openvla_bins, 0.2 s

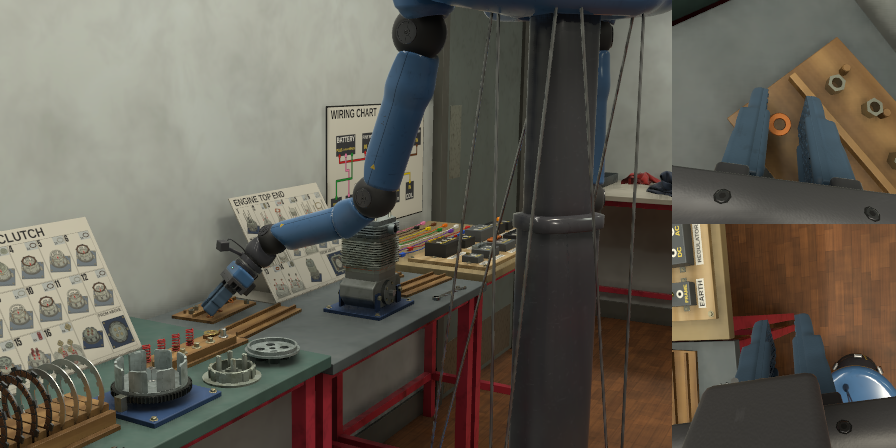R 615 -101 2324, 7 76 65, 89 25 -38, 17. L -304 200 2053, -68 73 -9, -29 -16 94, 25. Base. Camera 1349, 0 -99 -17

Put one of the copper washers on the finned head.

128 128 128 128 128 128 47 128 132 129 128 128 128 67 128 128 128
